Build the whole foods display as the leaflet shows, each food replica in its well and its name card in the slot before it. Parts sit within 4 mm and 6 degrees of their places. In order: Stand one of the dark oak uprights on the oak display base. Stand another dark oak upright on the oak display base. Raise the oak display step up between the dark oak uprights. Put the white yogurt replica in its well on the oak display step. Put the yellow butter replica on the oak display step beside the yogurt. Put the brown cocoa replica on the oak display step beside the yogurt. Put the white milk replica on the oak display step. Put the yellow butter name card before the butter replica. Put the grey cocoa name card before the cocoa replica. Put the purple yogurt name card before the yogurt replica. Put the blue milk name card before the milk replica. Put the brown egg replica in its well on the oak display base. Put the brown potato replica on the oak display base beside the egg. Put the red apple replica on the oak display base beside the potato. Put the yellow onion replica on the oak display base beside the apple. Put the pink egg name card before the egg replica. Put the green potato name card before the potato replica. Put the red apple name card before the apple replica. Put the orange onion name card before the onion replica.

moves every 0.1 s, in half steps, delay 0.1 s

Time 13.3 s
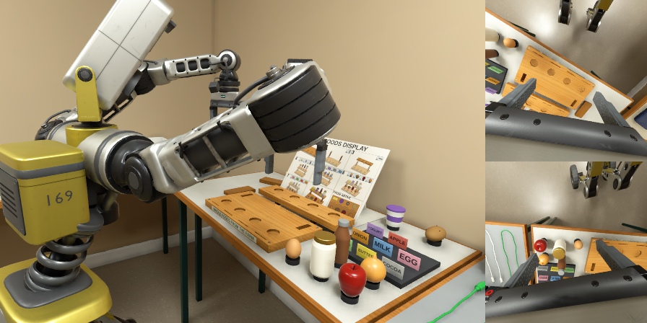C514 R529546409500600500423500563110e516504339 L489534484500600500422500563110e419493494

hold
B505500505
B517500518
B533501536
R504502508 L502504507 B547502550
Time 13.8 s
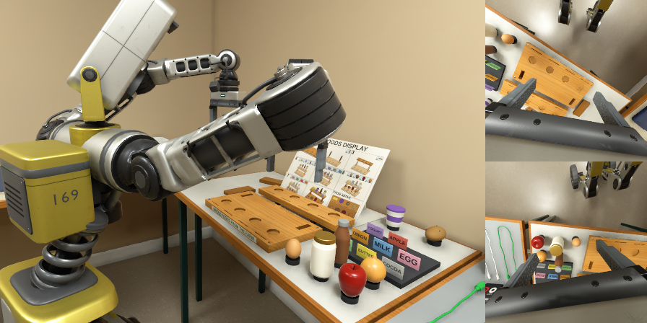C514 R531546416500600500420500561110e519504343 L489534490500600501420500560110e419493497

B554503557
B554503557
R498500499 B547502551
B535501538
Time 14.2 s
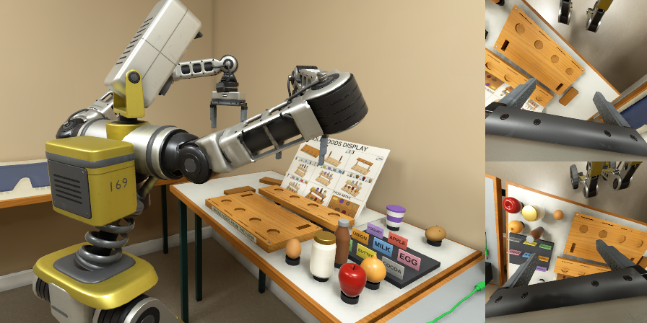C514 R541546454500600500412500547110e539504379 L487535520500600500412500547110e416493514

B519501521
B507501502
R498498493 L500496494 B506500485
B513499470
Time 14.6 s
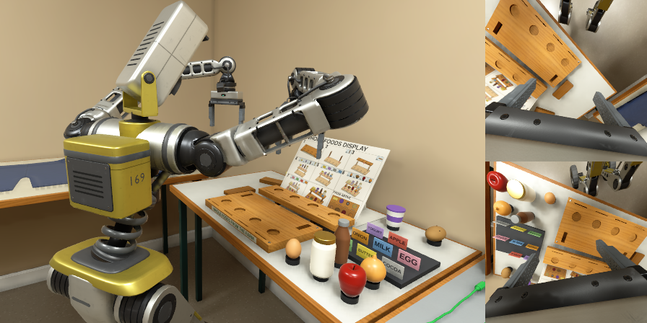C514 R542546467500600500410500543110e547504396 L485534530500600500409500542110e415493523

R504502500 B523499457
L503502503 B531499446
L502502501 B536498436
L503502499 B539497430
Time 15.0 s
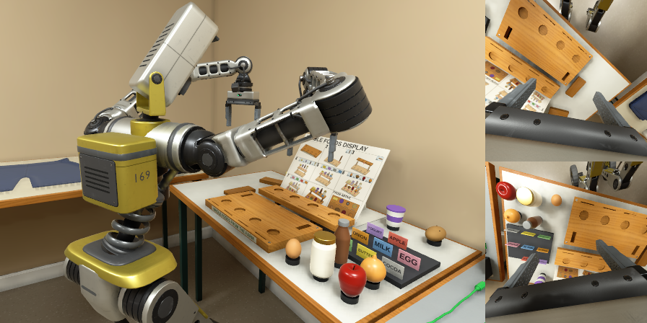C514 R550546460500600500416500554110e546504390 L503534530500600500416500554110e429493531

B541497426
R501500498 B542497425
B541498426
B538498431
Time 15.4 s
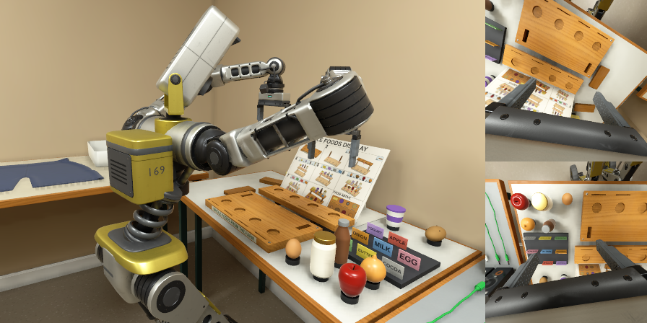C514 R562546447500600500430500571110e543505381 L531535527500600500430500571110e459493543

B533498440
B527498450
B521499462
R499500502 B513500476
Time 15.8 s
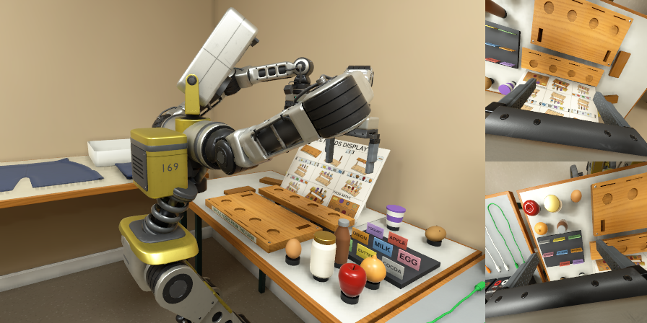C514 R569546436500600500443500582110e538505373 L552535520500600500443500582110e486493549

L497498501 B505500490
L497498503
hold
hold
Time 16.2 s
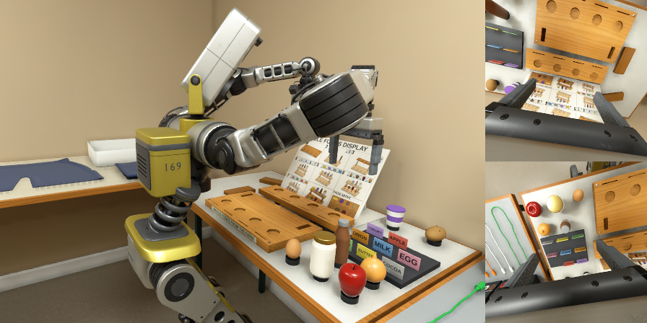C514 R570546435500600500445500584110e537504372 L555534518500600500445500584110e492493549

hold
hold
L489518519501488498460
L480536537503476497500
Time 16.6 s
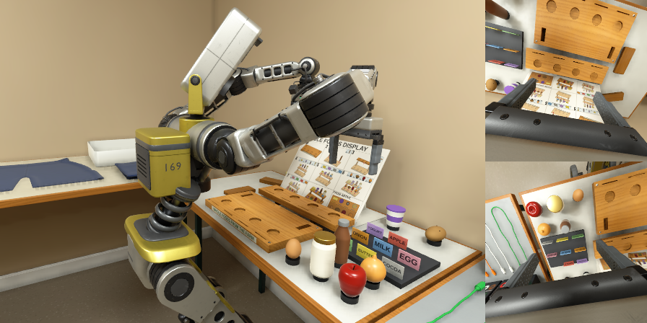C514 R570546435500600500445500584110e537504372 L555535519500600500445500583110e492493549

L479538544503468497500
L483528534504464495500
L487524529504462495500
L488524527504460495500
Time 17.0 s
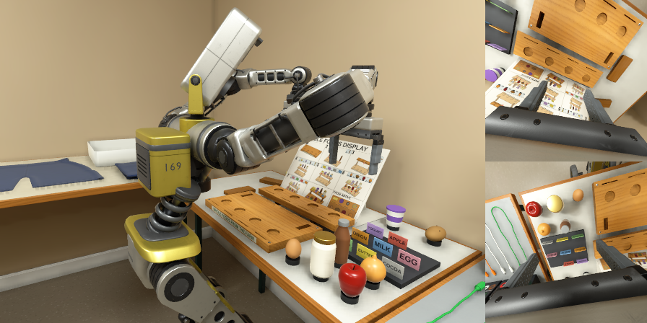C514 R570546435500600500445500584110e537504372 L551542527503600503426500568070e486493558

L485524529505460498500
L486524527505462498500e482488508
L486524527505462498500
L485524529507460498500
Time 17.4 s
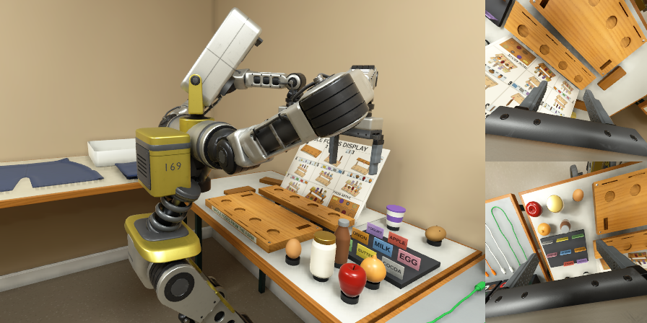C514 R570546435500600500445500584110e537504372 L548547533504600508410500544070e482492561

L485522529507460498500
L485522529507462498500
L485524529507462498500
L485524529507462498500
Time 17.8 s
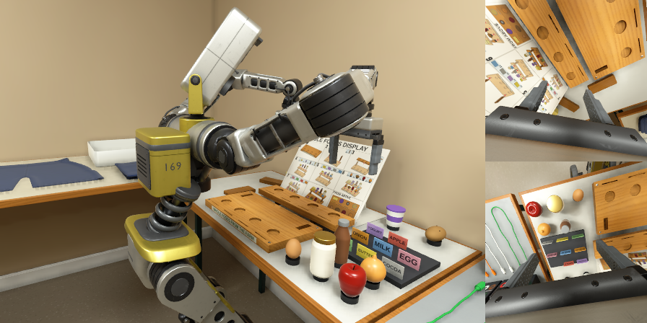C514 R570546435500600500445500584110e537504372 L545552539502599514401500516070e480490563

L483524528506462500500
L483524528506460500500
L484524526506460500500
L484522526506462500500e497496497
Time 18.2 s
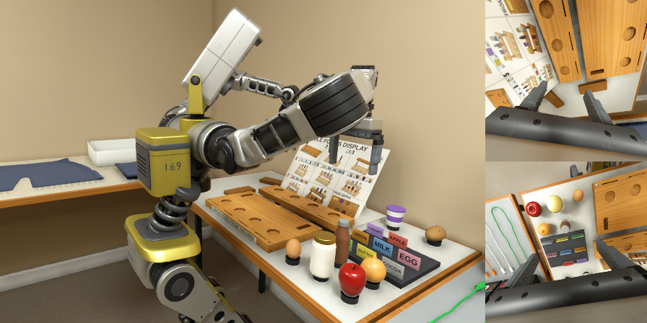C514 R570546435500600500445500584110e537504372 L542557545498598518401500487070e478490564

L483522528506462502500e498496495
L483524528506462502500
L484524526506462502500
L484524526506460502500
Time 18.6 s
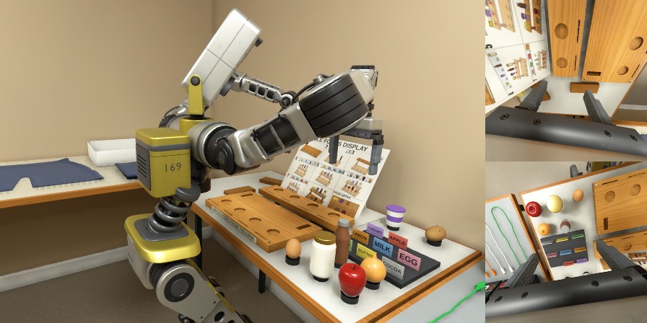C514 R570546435500600500445500584110e537504372 L538562551491597521408500460070e478490563

L484524526505460504500e505516515
L482524525505462504500e506522519
L482524525507462505500e504522518
L482524525505462504500e505528521
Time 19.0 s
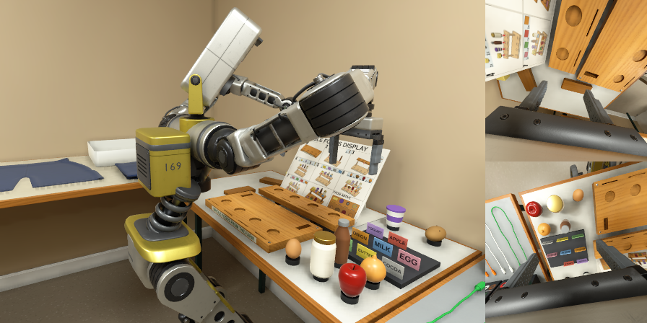C514 R570546435500600500445500584110e537504372 L534568556482596521424500435070e479493566

L482522525504462506500e503526520
L484524526504462506500e503528520
L482524525504460506500e500530522
L483524523502460505500e499526519
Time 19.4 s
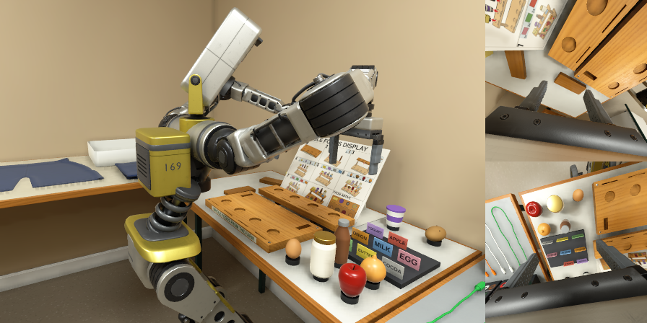C514 R570546435500600500445500584110e537504372 L531573561473595518445500416070e479498570

L483522523502462505500
L483524523502462505500e500524517
L483524523502462507500e498534523
L483524523502462507500e497530520
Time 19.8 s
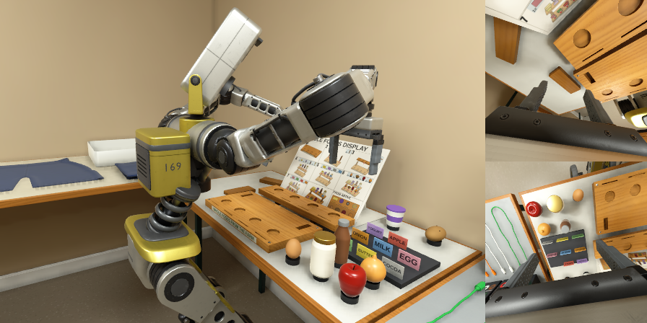C514 R570546435500600500445500584110e537504372 L527578566465593510472500404070e479503574

L483524522502462507500
L484524520502460507500
L484526520500460506500
L485526522500462506500e490534522
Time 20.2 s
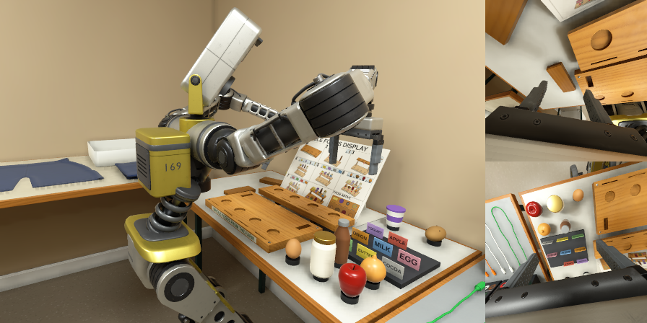C514 R570546435500600500445500584110e537504372 L523583571459591500501500400070e478509578

L484526520500462506500e487536523
L484526520500462506500
L487524518498462506500
L487526518498462506500
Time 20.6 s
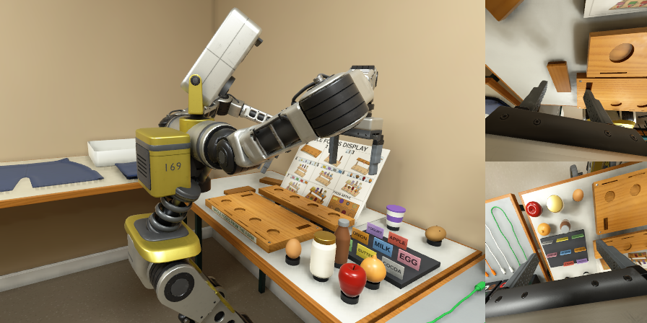C514 R570546435500600500445500584110e537504372 L520588575456589487528500404070e476515582

L484532520498460506500
L482538521498462506500e479540522
L477552521499474504500
L474560522499486502500
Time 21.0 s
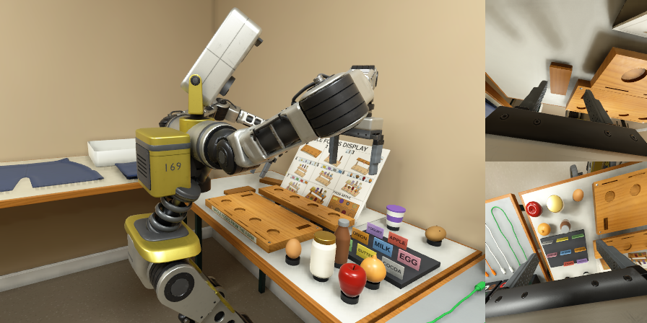C514 R570546435500600500445500584110e537504372 L516595579458587473554500416070e473522585

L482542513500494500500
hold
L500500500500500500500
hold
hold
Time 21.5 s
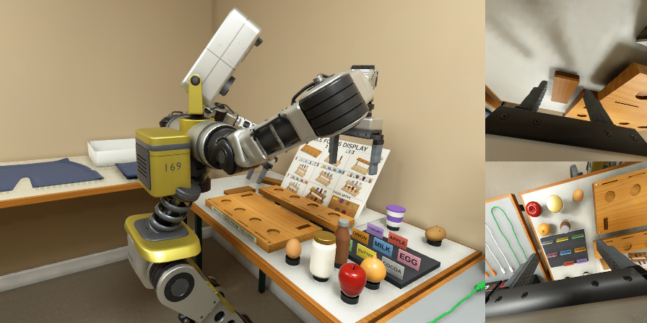C514 R570546435500600500445500584110e537504372 L513603582459587471558500418070e470527588

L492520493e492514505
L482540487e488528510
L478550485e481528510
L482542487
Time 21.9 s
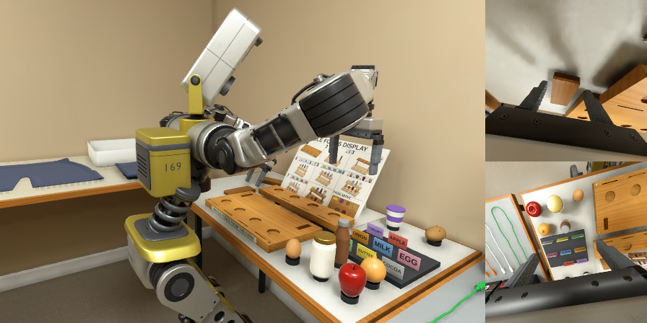C514 R570546435500600500445500584110e537504372 L512607580459586471557500418070e469530589

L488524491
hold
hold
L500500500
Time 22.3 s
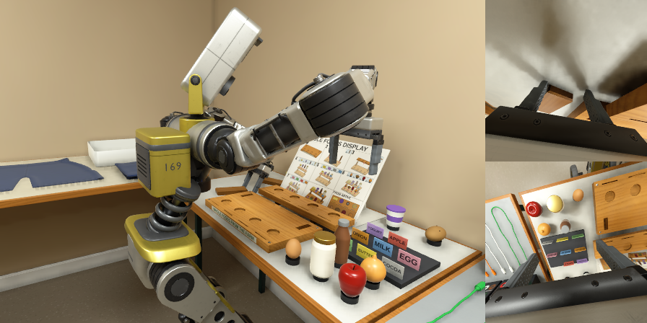C514 R570546435500600500445500584110e537504372 L509612578459587471557500418070e467532589

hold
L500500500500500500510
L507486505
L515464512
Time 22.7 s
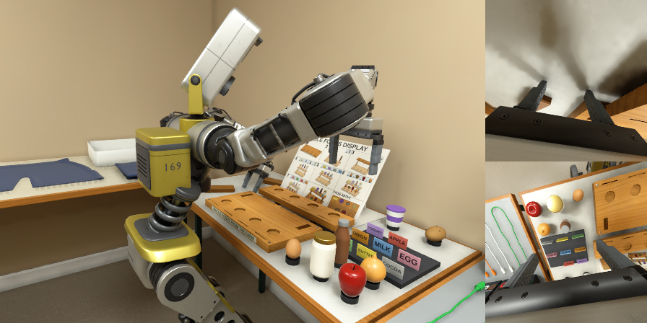C514 R570546435500600500445500584110e537504372 L509612578459587471557500418080e467532589

L508448512500508500500
L486446508500520500500
L463456501500530500500
L450468496500536500500
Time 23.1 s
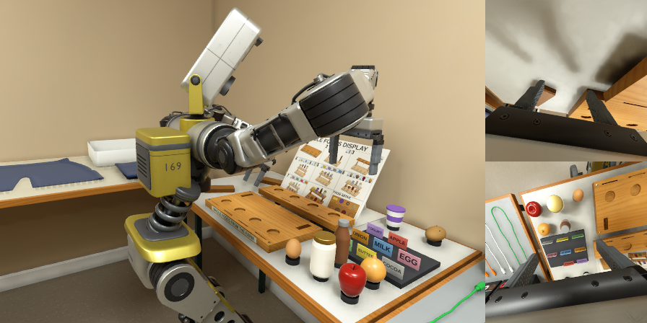C514 R570546435500600500445500584110e537504372 L509603580457587474552500414080e466528589

L445480492500540500500
L445488492500540500500
L445506492500532500500
L450528492499522502500
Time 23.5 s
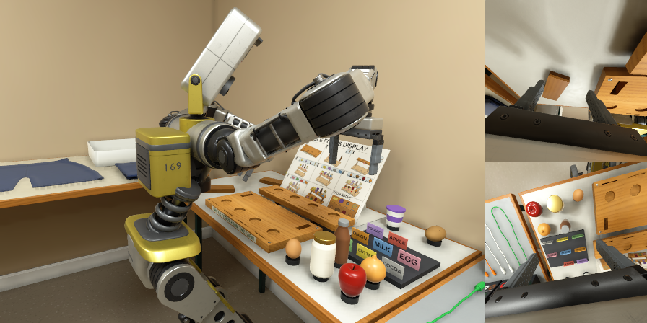C514 R570546435500600500445500584110e537504372 L498598579452587487526500403080e458524592

L464530493499512502500
L484516496
hold
L500500500
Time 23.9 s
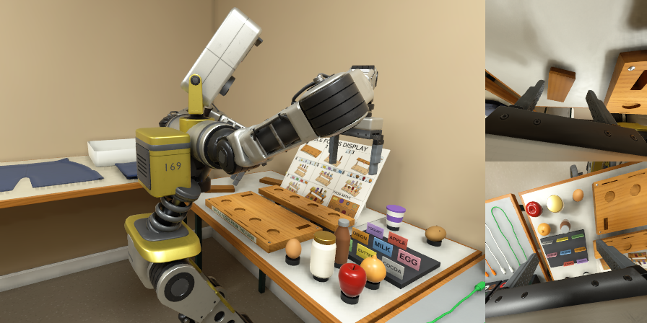C514 R570546435500600500445500584110e537504372 L491603578451587493515500401080e453525593

hold
L492490504500502500500
L481476512498504499500e476484502
L474484514
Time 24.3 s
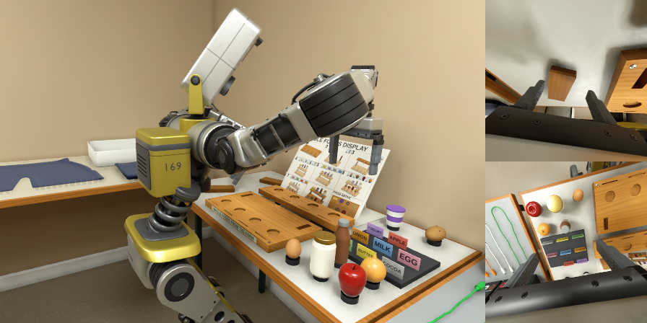C514 R570546435500600500445500584110e537504372 L490601578451587493515500401080e453525593

L471510508
L480522503e485520505
L491512501
hold
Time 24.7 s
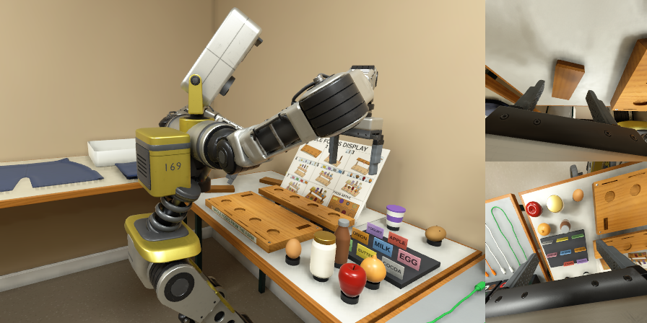C514 R570546435500600500445500584110e537504372 L485603580451587492514499401080e447525594

hold
L498504499
L490520498502502501500
L479540499e490526505
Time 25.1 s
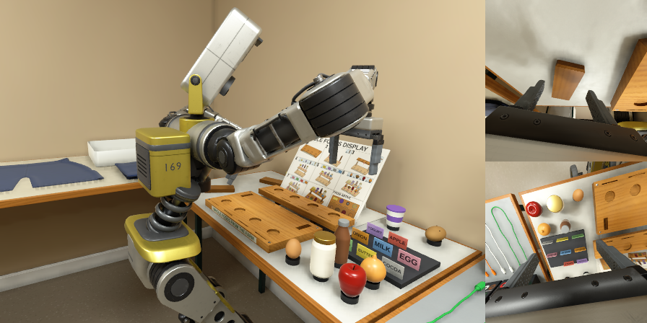C514 R570546435500600500445500584110e537504372 L485603580451587493514499401080e447525594

L475546497e485534505
L477542498e483528504
L485524499
hold
